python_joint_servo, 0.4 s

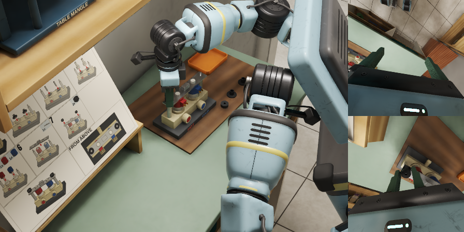R joints 138 23 -97 71 -76 94 27, 609 -147 136, 0 0 -100, 35 -94 0, 30. L joints 150 37 -67 116 131 -113 92, 331 155 301, 0 0 -100, 0 100 0, 110. Torso joints 346. Base. Camera 320 846 1110, 19 -68 -71, -97 -26 -1
right.servo_j([2.401, 0.396, -1.693, 1.232, -1.318, 1.646, 0.475])
right.gripper.move(0.030)
left.servo_j([2.617, 0.652, -1.174, 2.017, 2.287, -1.965, 1.598])
left.gripper.move(0.110)
torso.move(0.346)
base.move(0.000, 0.000, 0.000)

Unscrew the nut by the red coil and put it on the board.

right.servo_j([2.403, 0.397, -1.698, 1.234, -1.315, 1.643, 0.381])
right.gripper.move(0.019)
